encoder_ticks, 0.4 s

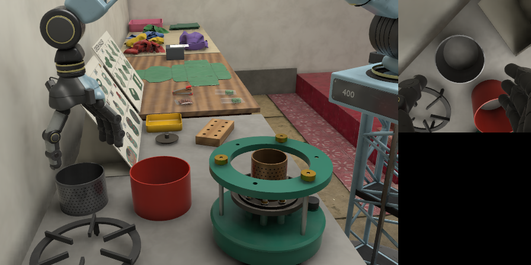R joints 24 48 2 81 -2 52 139, 780 -303 157, -1 0 -100, -94 -33 1, 129, tips 0 -77 176, 30 75 178, 0 75 178, -30 75 178. Torso joints 506. Base. Camera 966 553 540, -46 -79 -39, -86 51 -3
2320,2592,2068,2970,2028,2639,3632,129,0,-77,176,30,75,178,0,75,178,-30,75,178,506,0,0,2048

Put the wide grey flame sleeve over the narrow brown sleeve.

2319,2635,2055,2930,2039,2625,3651,129,0,-78,176,30,75,179,0,75,177,-30,75,178,506,0,0,2048
